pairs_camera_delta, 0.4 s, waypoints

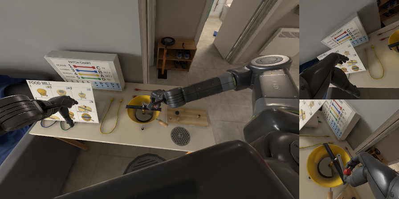R 33 29 638, -5 57 82, -43 -76 49, 17, tips 15 29 125, 24 61 125, 6 61 126, -10 42 59, -21 40 54. L -350 62 495, 0 58 81, 27 78 -56, 96, tips 15 12 123, 21 -106 124, 4 -106 125, -13 -107 122, -28 -104 102. Base. Head -16 54. Camera 1467, 0 -58 -81

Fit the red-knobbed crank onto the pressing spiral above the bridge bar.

R: position x=+0 y=+5 z=+7 grip=-15 thumb thumb_x=+0 thumb_y=+7 thumb_z=-2 index index_x=+0 index_y=-3 index_z=-1 middle middle_x=+1 middle_y=-3 middle_z=-1 ring ring_x=+0 ring_y=+0 ring_z=+0 little little_x=+0 little_y=+0 little_z=+0 | L: position x=+0 y=+0 z=+0 rotation rx=+0.1 ry=+0.0 rz=+0.0 | base forward=+0 left=+0 turn_left=+0.0
